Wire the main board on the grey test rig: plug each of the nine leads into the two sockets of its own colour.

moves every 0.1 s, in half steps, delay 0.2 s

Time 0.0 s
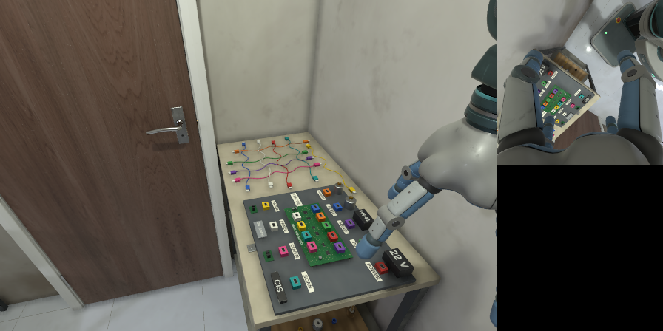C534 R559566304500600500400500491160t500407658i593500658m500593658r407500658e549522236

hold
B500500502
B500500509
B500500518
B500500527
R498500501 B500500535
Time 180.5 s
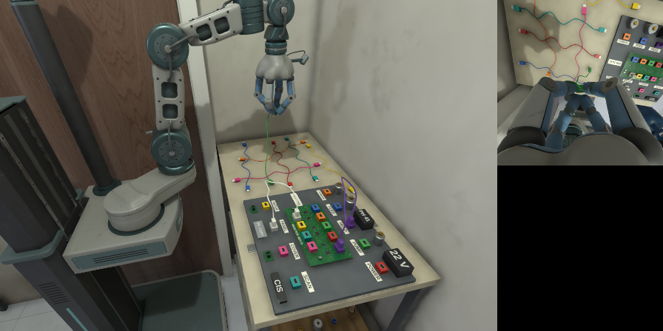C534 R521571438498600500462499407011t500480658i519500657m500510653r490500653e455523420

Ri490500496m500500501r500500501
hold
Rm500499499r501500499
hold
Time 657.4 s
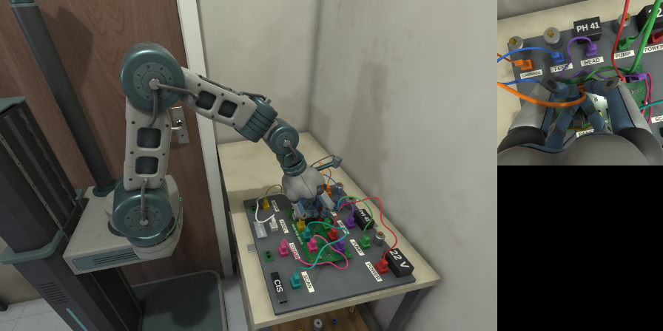C534 R544626380541591501435530430003t500486654i522500658m500508653r492500653e461526361

hold
R493522504500496506500
R495522503500494506500
R495522503500492506500
R495524505500492506500
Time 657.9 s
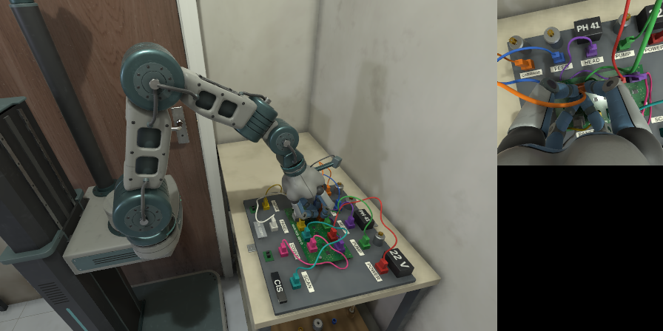C534 R544626380541591501436529429003t500486654i522500658m500508653r492500653e461526361

R494524507501498504500
R494524507500506506500
R493524509500514506500
R493524511500518506500
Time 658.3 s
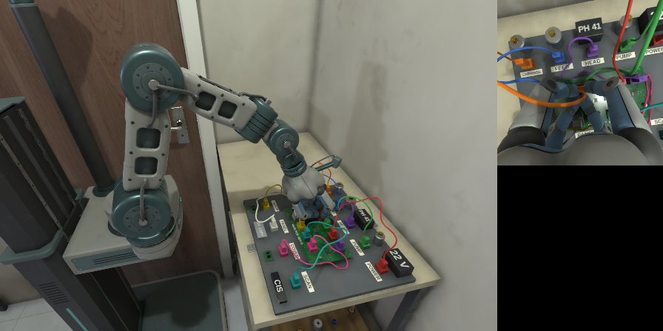C534 R544627380541591500435530430003t500486654i522500658m500508653r492500653e462526361

R493522511500516506500
R491522510500514506500
R492522508500504506500
R492522506500494506500
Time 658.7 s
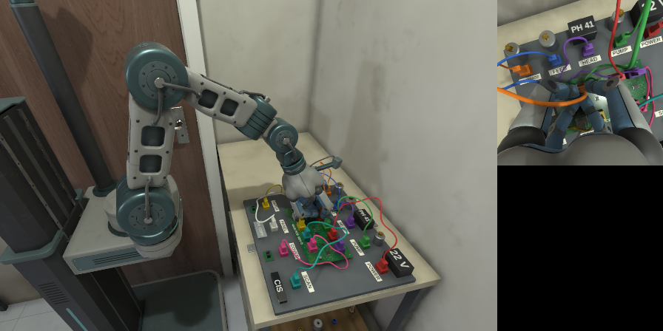C534 R544627381541591496428530438002t500487653i522500659m500508653r492500653e462526364

R493518504500488506500
R493518504501486504500
R493518504501490504500
hold
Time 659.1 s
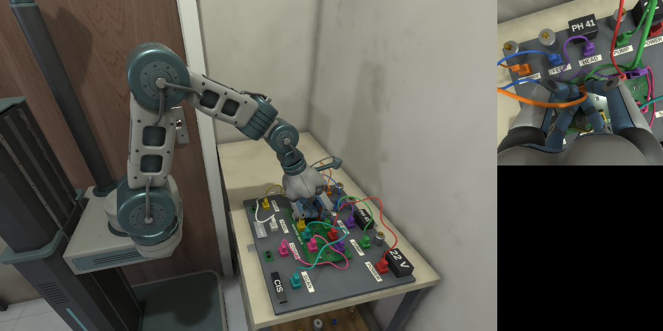C534 R544627381541591498431529433002t500487653i522500658m500508653r492500653e463526363

hold
R493512502501490504500t500519489i457500470m500473479r527500479
R494506500501484504500t500517490i460500473m500476482r524500482
R496504501501484502500t500516491i462500476m500478484r522500484
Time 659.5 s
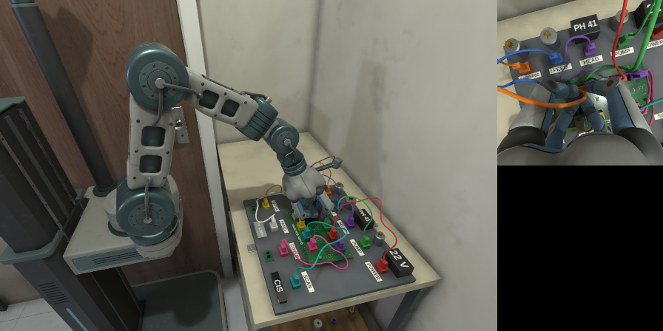C534 R544627381540592499433528432003t500486654i522500658m500508653r491500653e462526363

R496502501t500515492i464500478m500480486r520500486
R497500503501506502500t500515492i465500479m500481487r519500487
R498498506501520502500t500514492i466500480m500482488r518500488
R498498506502520501500i467500480
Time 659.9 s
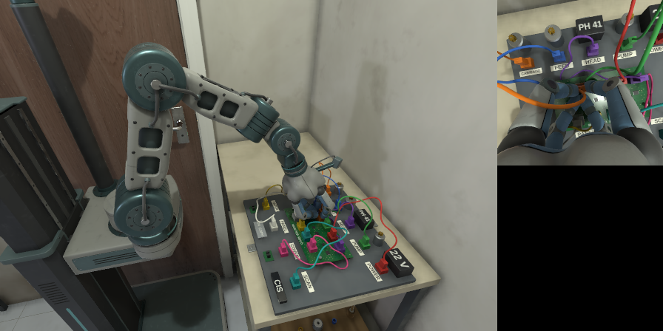C534 R544627381539592500433528431004t500485655i523500659m500509653r491500653e462526362

R498498506502510501500t500513493i467500481m500483489r517500489
R497498503500498500500i467500481
R498498501500490500500
hold
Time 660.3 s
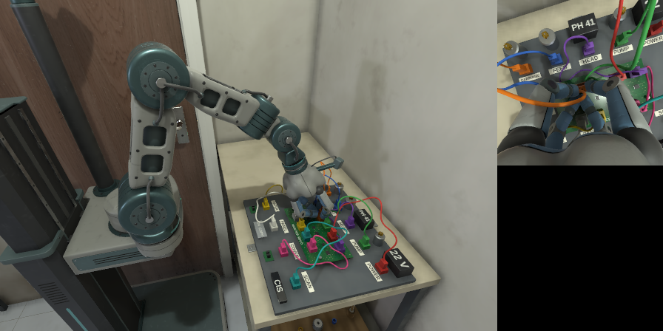C534 R544627381539592498430528434004t500486654i523500659m500509653r491500653e463526363

R498498501500496500500
hold
hold
hold
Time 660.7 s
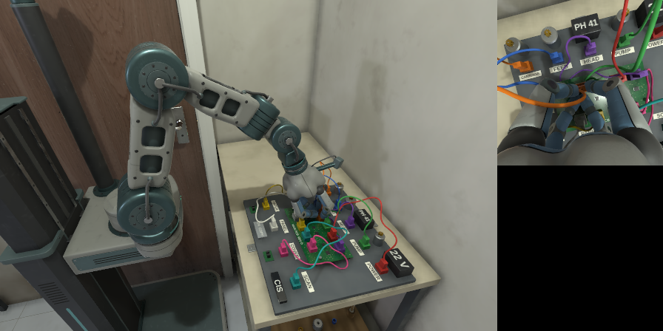C534 R544627381539592499432528432004t500486655i523500659m500509653r491500653e462526363

R497506503502502501500t500512493i468500481m500484489r516500489
R499512504502506501500
R499516504500508500500
R497520503500508500500
hold
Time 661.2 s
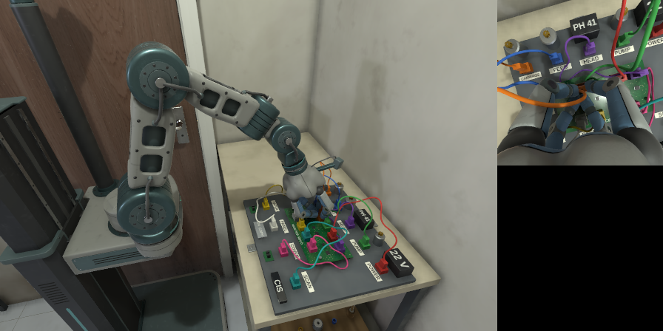C534 R544627381539592498429529435004t500486654i523500659m500509653r491500653e463526363

R497516503501498504500
R497512503
R497506503
R497504503501500511500
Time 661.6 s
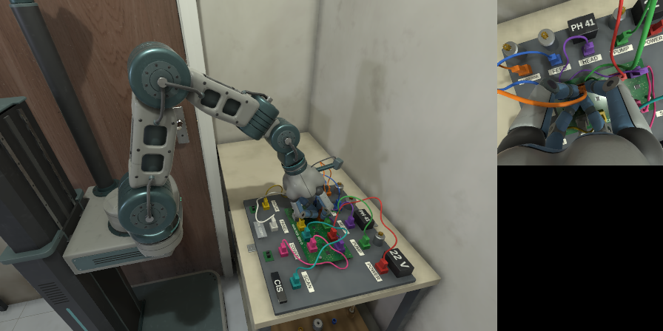C534 R544627381539592497429528436003t500486654i523500659m500509653r491500653e463526364

R499502504501500519500t500511495i469500483m500484490r516500490
R499504504502500515500t500506497i476500487m500491494r509500494
R497504503t500497501i490500495m500505501r495500501
Rt500490503i501500498m500515504r486500504
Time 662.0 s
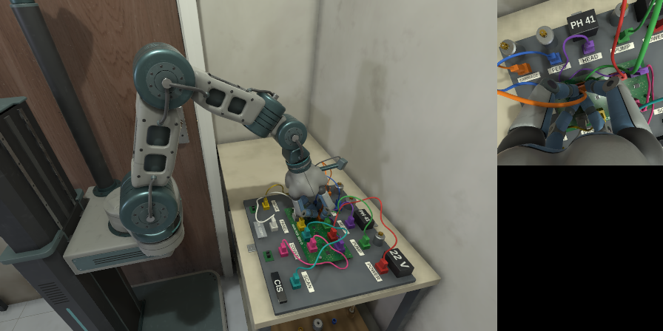C534 R544627381532595497426523436005t500486654i523500659m500509653r490500653e466527364

Rt500489503i501500498m500516504r485500504
Rt500490503m500516504
R498504499t500493502m500514503
Rt500499500m500514503
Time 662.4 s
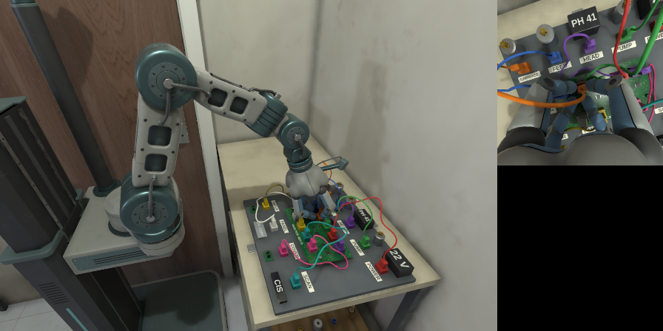C534 R544627381531595498426523436024t500475657i526500658m500518655r477500657e466527364

R494502498i499500499m500515503
R488486497m500516504
R479470494i498500499m500516505
R471456492i497500499m500514504
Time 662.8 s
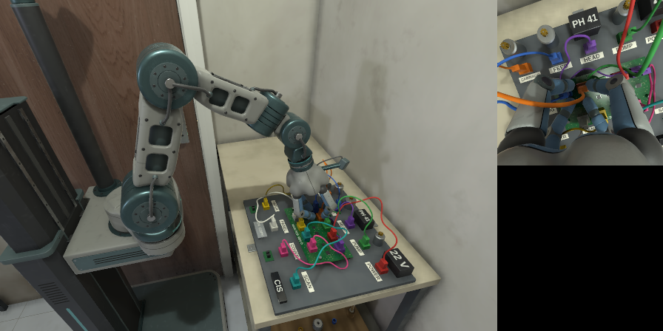C534 R544625381531595498426522436033t500474657i527500657m500526657r475500657e465526364

R467446493i499500500r499500500
R466436495502500501500i501500500
R463426498504500501500m500502500
R458414503504496501500m500493499
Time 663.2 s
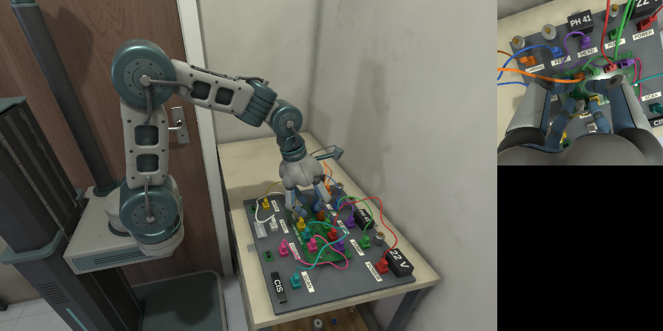C534 R538615380531595498426523436043t500474657i525500657m500536660r474500657e455524360

R453406514503492503500t500493500i507500500m500497498r493500500
R451418541498478501500t500491500i508500500m500499498r491500500
R456436571492464498500
R458452592488454497500r496500500
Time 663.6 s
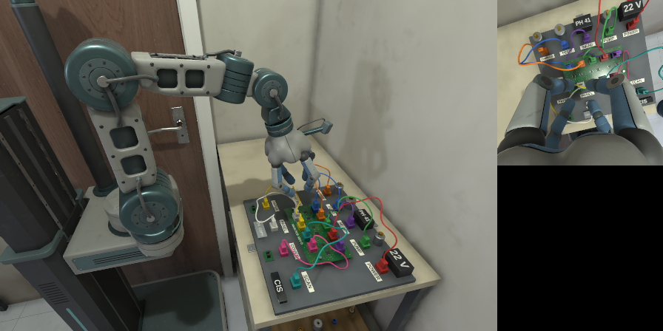C534 R528597383531595502431524431045t500469657i531500657m500533658r470500657e442523355

R458460600488450499500t500499500
R460466601486448498500
R464470602484446498500t500494500i507500500m500506500r494500500
R469478604483440502500t500490500i510500500m500510500r490500500
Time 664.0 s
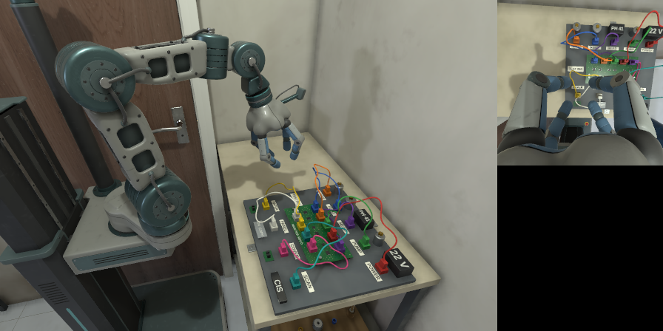C534 R518587406533594505465517408051t500465657i534500657m500535658r466500657e443523355

R477490606479434509500
R485504606477428514500
R489512607477424516500
R492512606481422517500
